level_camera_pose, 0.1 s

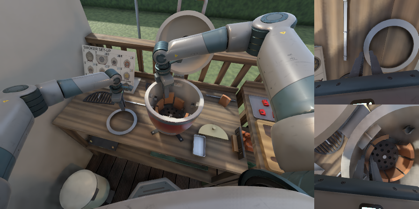R 51 528 481, 11 99 4, 34 0 -94, 14. L -228 681 504, -1 100 0, 1 0 -100, 20. Base. Head -9 52. Camera 724, 0 79 61, 100 0 0
R513632370511599504534500406014 L443670376499600500501500400020 B500500500 E500500

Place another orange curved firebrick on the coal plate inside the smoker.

R513633370511599504534500406000 E501500
